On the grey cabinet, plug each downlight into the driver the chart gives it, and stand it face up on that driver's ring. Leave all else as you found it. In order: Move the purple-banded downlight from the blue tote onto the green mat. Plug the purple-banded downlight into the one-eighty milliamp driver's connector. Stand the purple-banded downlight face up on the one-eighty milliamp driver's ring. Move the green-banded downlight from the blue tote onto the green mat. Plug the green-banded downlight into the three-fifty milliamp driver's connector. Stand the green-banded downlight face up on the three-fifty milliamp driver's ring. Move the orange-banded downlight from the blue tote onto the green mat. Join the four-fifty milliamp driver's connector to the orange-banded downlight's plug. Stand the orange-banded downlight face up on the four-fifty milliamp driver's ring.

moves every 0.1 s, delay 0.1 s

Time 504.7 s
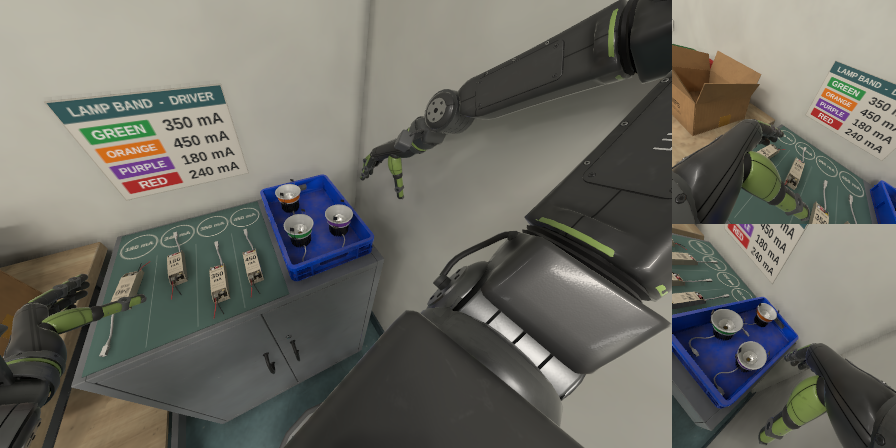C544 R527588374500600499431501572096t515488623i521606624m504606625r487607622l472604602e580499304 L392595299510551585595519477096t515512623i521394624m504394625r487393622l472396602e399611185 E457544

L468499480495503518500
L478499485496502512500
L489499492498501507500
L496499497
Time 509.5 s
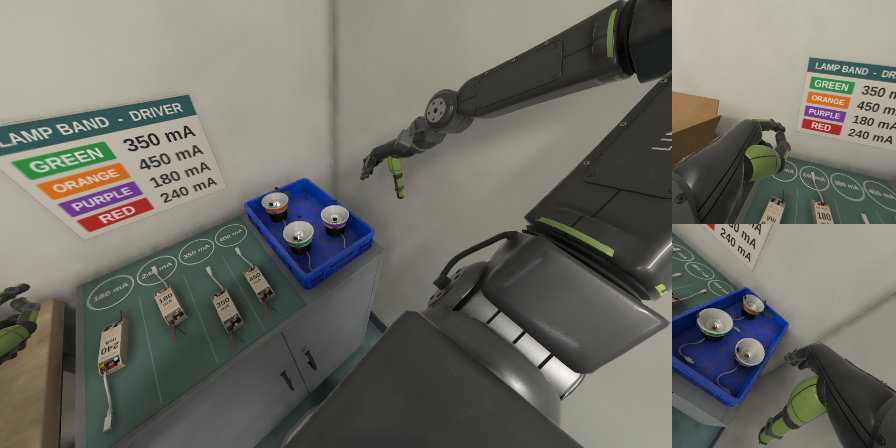C544 R527588374501600499431501572096t515488623i521606624m504606625r487607622l472604602e580499305 L381596292502558581589536472000t533422595i529390621m505460564r490462559l478463554e396602174 E457544

E506500
E527501
E559503
E588504
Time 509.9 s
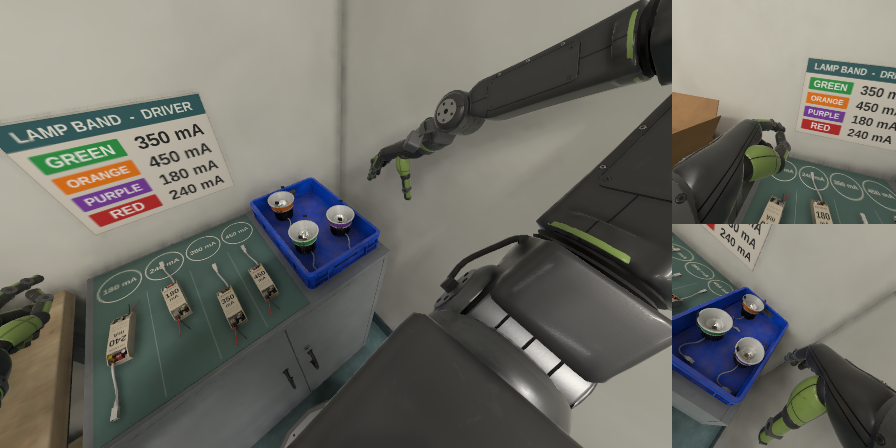C545 R547588369500600499442501581096t515488623i521606624m504606625r487607622l472604602e590499292 L391595309514558580584537459000t533422595i529390621m505460564r490462559l478463554e388602189 E465545

E603504
E597504
E571503
hold
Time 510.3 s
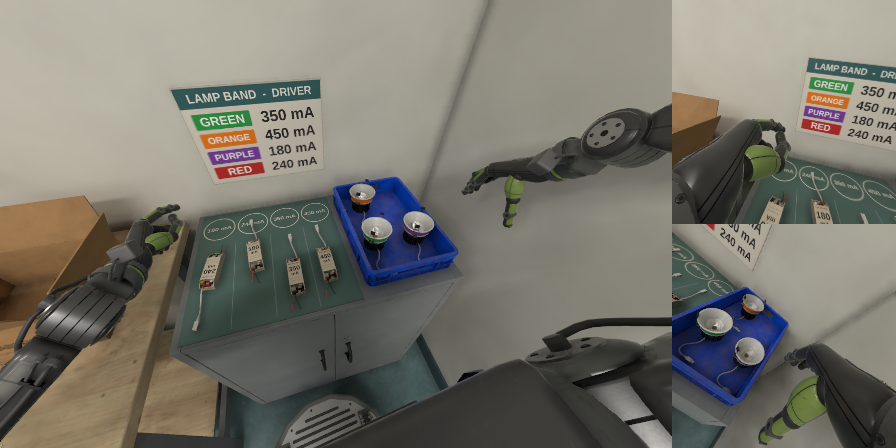C545 R592587343500600499474501597096t515488623i521606624m504606625r487607622l472604602e605499257 L424595343541558570564537432000t533422595i529390621m505460564r490462559l478463554e380602232 E486546

hold
hold
hold
hold
hold
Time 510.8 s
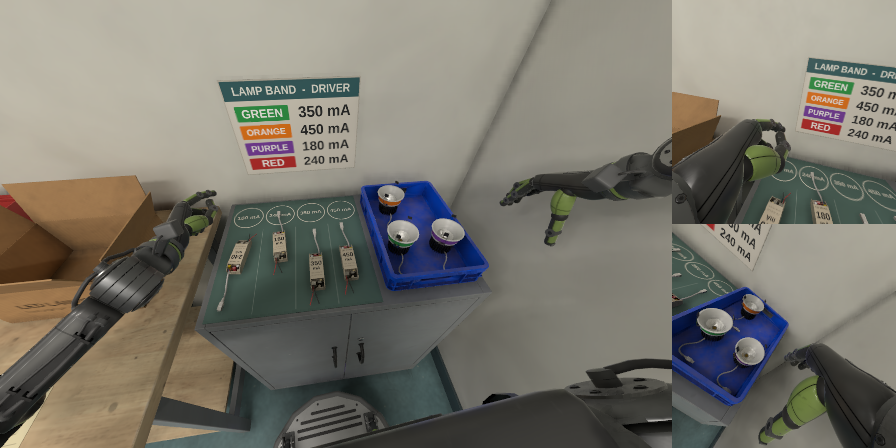C546 R598587338500600499480501598096t515488623i521606624m504606625r487607622l472604602e606499251 L431595347545558568560537429000t533422595i529390621m505460564r490462559l478463554e380602239 E489546

hold
R499498499e503503498
Re508508495
Re513512493
Re515515492
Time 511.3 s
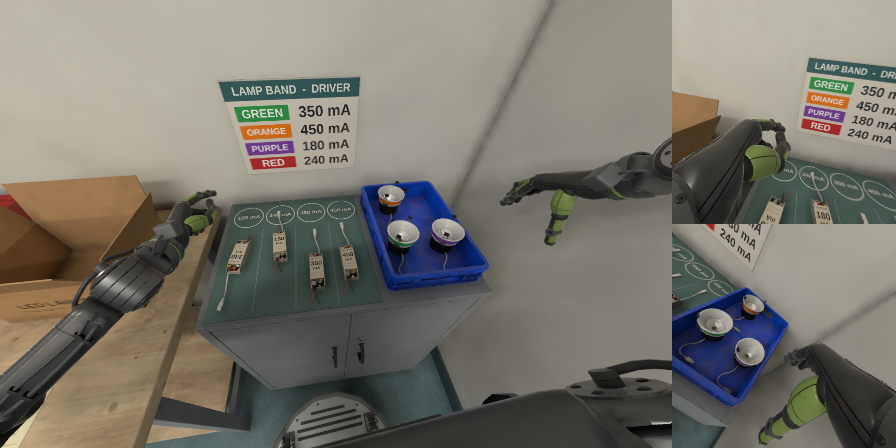C546 R598587338500600499480501598096t515488623i521606624m504606625r487607622l472604602e609502249 L431595347545558568560537429000t533422595i529390621m505460564r490462559l478463554e380602239 E489546

Re515517492
Re516520492
Re518523492
Re518525492
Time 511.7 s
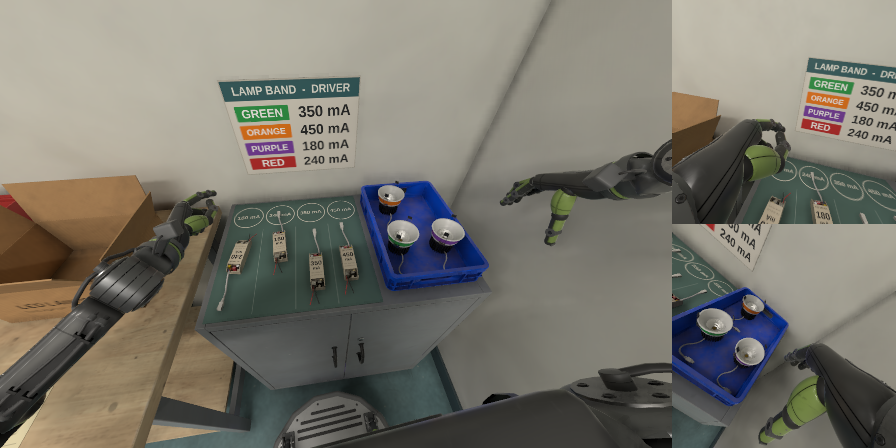C546 R598587338500600499480501598096t515488623i521606624m504606625r487607622l472604602e616510246 L431595347545558568560537429000t533422595i529390621m505460564r490462559l478463554e380602239 E489546

Re518528493
Re518531494
Re517533496
Re515534497
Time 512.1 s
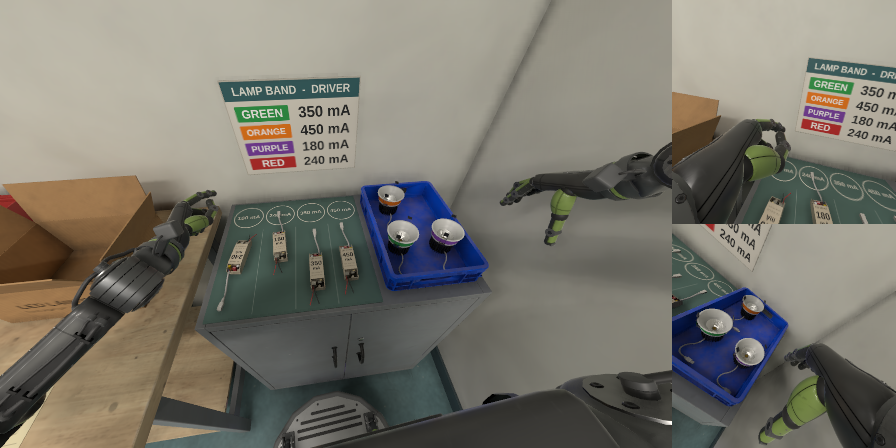C546 R598587338500600499480501598096t515488623i521606624m504606625r487607622l472604602e624524243 L431595347545558568560537429000t533422595i529390621m505460564r490462559l478463554e380602239 E489546

Re513533499
Re512534501
R499499499e510531502
Re507527503
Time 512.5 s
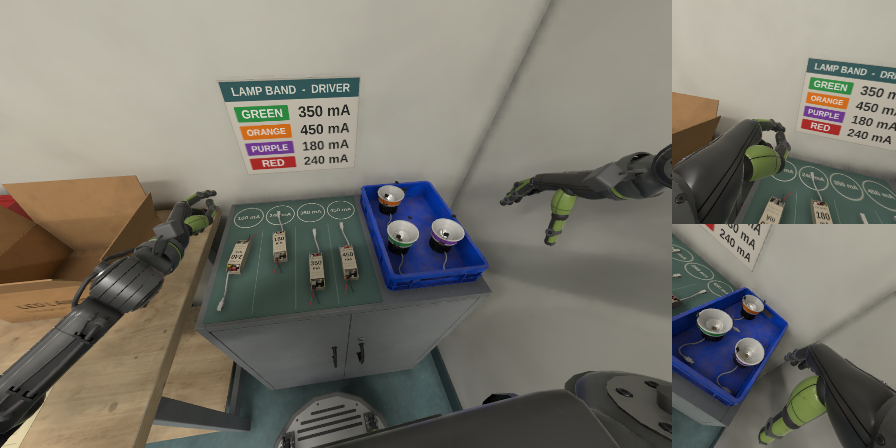C546 R598587338500600499480501598096t515488623i521606624m504606625r487607622l472604602e629538243 L431595347545558568560537429000t533422595i529390621m505460564r490462559l478463554e380602239 E489546

Re506527503
Re505527504
Re504523505 L499499499
Re502519506
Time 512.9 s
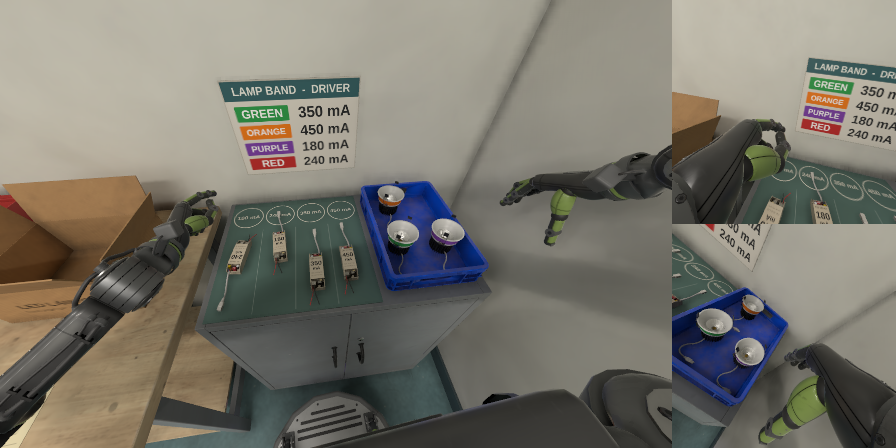C546 R598587338500600499480501598096t515488623i521606624m504606625r487607622l472604602e631549245 L431595347545558568560537429000t533422595i529390621m505460564r490462559l478463554e380602239 E489546

hold
hold
hold
hold
R493500500501498500500t500506501i500494501m500493500r500493500l500495503
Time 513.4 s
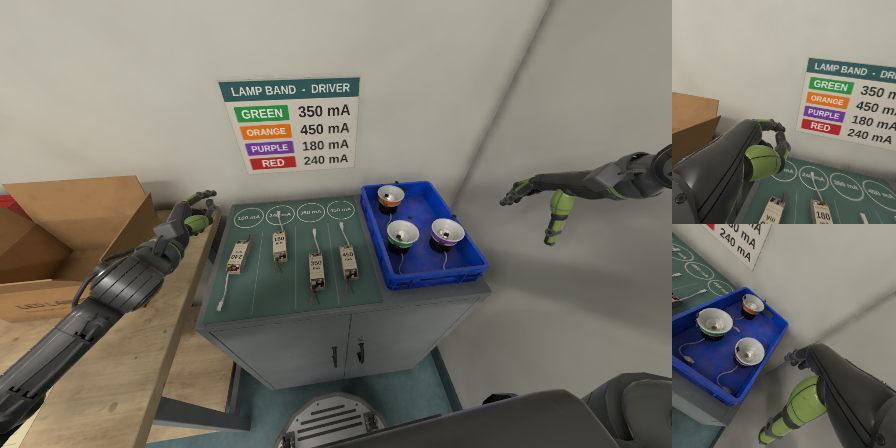C546 R598587338500600499480501598096t515488623i521606624m504606625r487607622l472604602e631551245 L431595347545558568560537429000t533422595i529390621m505460564r490462559l478463554e380602239 E489546

R486502501501496499500t500512501i500488501m500488500r500488500l500491505
R476504502502493498500t500512501i500486501m500488500r500488500l500491504
R467506503504490498500t500512500i500489500m500488500r500488500l501490504
R459508504505488497500t500505501i500498500m500498500r500494500l501495502
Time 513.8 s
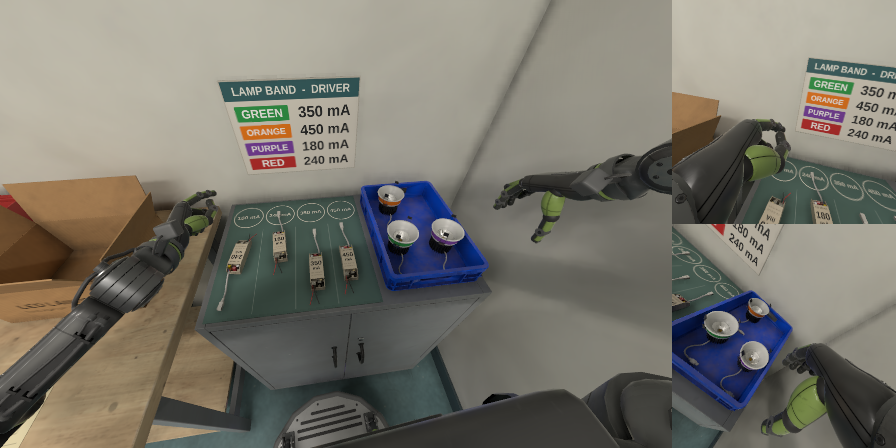C546 R591589339502600502472499596078t515500624i521592626m504594625r488594622l472595607e631552249 L431595347545558568560537429000t533422595i529390621m505460564r490462559l478463554e380602239 E489546

R453509505506486496500t500517500i500493500m500495500r500495500l500496502
R450509505506485497500t500505500i500498500m500499500
R450509505506485497500t501516499i500492500m500494500r500499500
R451507505506485496500t500494500i500501500m500498500
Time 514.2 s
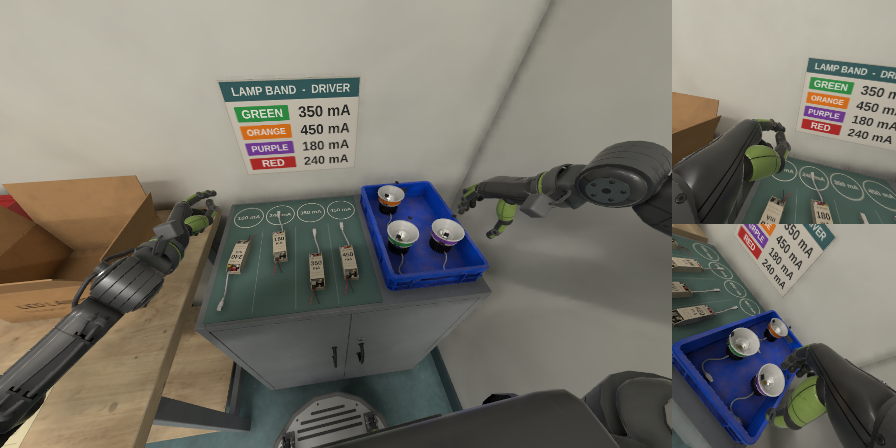C546 R571593341505599510452493588061t515512625i521586626m504589625r488588622l472590609e631554261 L431595347545558568560537429000t533422595i529390621m505460564r490462559l478463554e380602239 E489546

R451505505506484496500t500493500m500499500
R451502505506484497500
R450501504506485497500
R450500504506485497500e481509544
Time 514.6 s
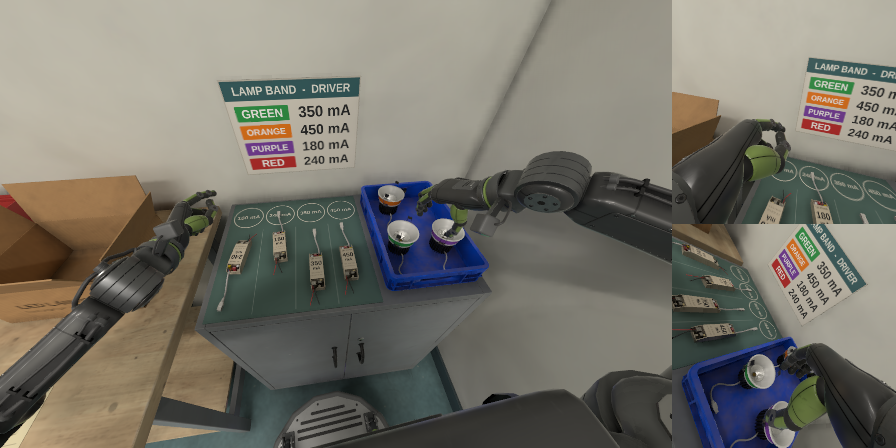C546 R550595344507598521433489573065t515507625i521587626m504587625r488588622l472590609e626560278 L431595347545558568560537429000t533422595i529390621m505460564r490462559l478463554e380602238 E489546

R450500505506485496500e480507543
R450499505507484496500
R451500505506484497500
R451500505506485497500
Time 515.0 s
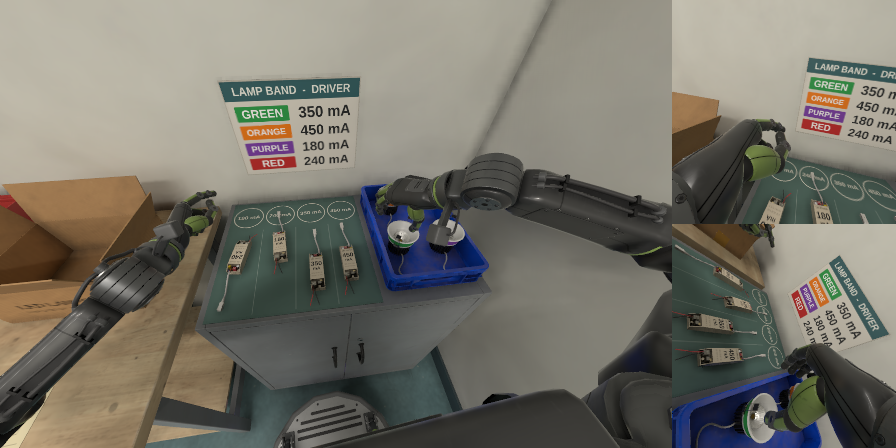C546 R526596347506595532415488552066t515506625i521587626m504587625r488588622l472590609e615563297 L431596347545558568560537429000t533422595i529390621m505460564r490462559l478463554e380602238 E489546

R451500504506485496500
R451500504506484496500
R452501505506484497500e465502530
R453503505506485497500
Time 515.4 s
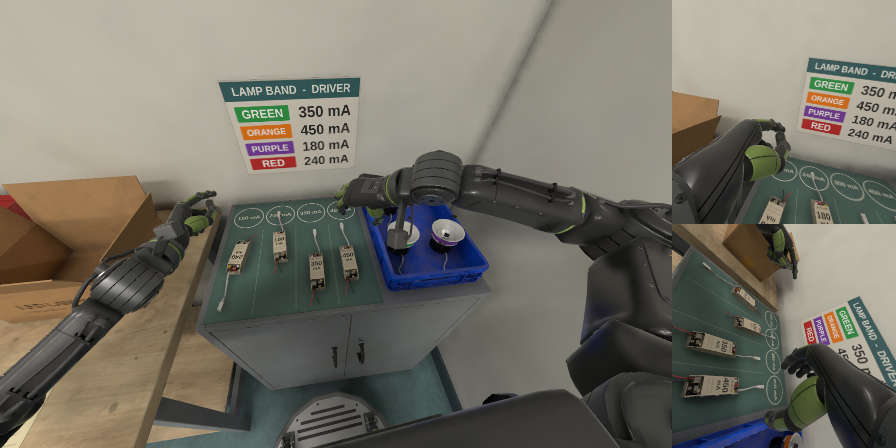C546 R507596349503592540406489533066t515506625i521587626m504587625r488588622l472590609e600566311 L431595347545558568560537429000t533422595i529390621m505460564r490462559l478463554e381602238 E489546

R454506505506485497500
R456512504506486497500
R457518504506486497500
R459522504506487497500
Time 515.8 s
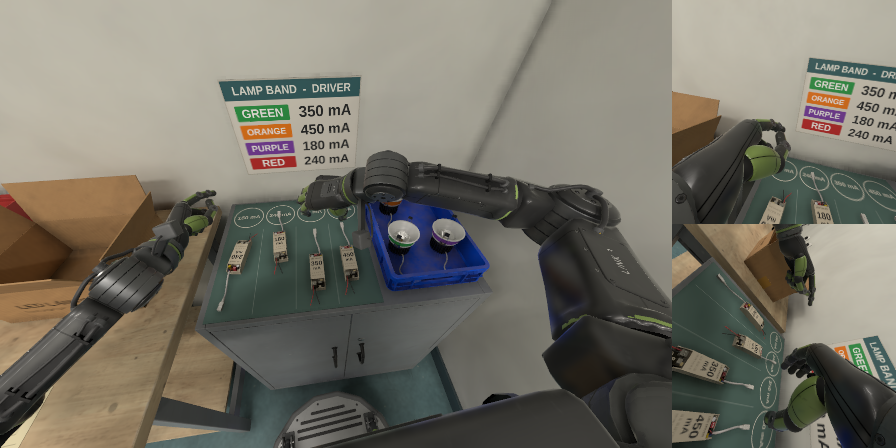C546 R487601352498588547401492511066t515506625i521587626m504587625r488588622l472590609e584569320 L431595346545558568560537429000t533422595i529390621m505460564r490462559l478463554e381602238 E489546

R461525504505487498500
R461526504505487498500
R462526504505487498500e465507508
R466523504504489498500e469505506
